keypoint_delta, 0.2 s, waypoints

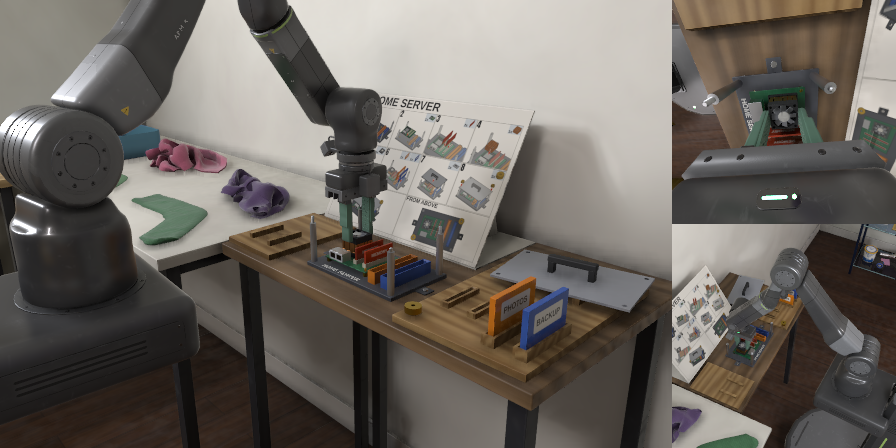R 30 387 1083, 0 100 -1, 77 0 64, 39. Base. Camera 446, -1 32 95, 100 2 0

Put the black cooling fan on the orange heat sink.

R501501500490499492508499507 B500500500
